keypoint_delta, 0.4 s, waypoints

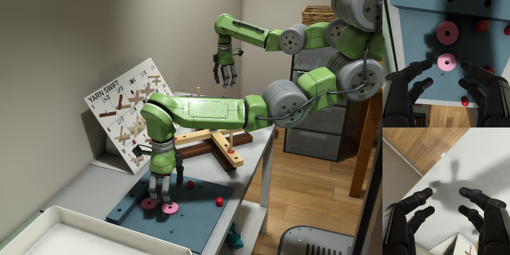R 120 593 1438, 0 100 0, 42 0 -91, 45, tips 19 -30 147, 18 30 147, -18 30 146, -18 -30 146. L -98 627 746, -1 100 0, 34 0 94, 48, tips 18 32 147, 18 -32 147, -18 -32 147, -18 32 147. Base. Camera 703, -3 49 87, 100 5 0

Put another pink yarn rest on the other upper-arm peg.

R500500500498500504502500496i500500500m500500500r500499500 L500558501503500505500500496t500499500i500500500m500500500r500500500 B500500500
